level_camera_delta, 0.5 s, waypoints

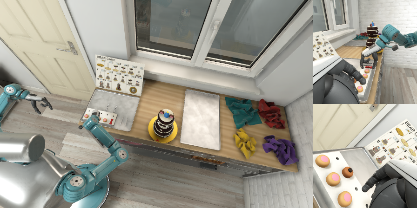R -370 1171 516, 5 99 10, -13 -9 99, 29, tips 15 16 124, 15 77 126, 6 43 75. L -696 1043 508, 34 75 -57, -92 14 -36, 44, tips 15 -6 124, 15 -87 126, 6 -44 75. Base. Camera 1263, 6 87 49, 100 -7 0

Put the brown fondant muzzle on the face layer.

R432511569504449456499t500500500i500499500m500500500 L500500500500500500501t499501501i500500499m500500500 B500500500
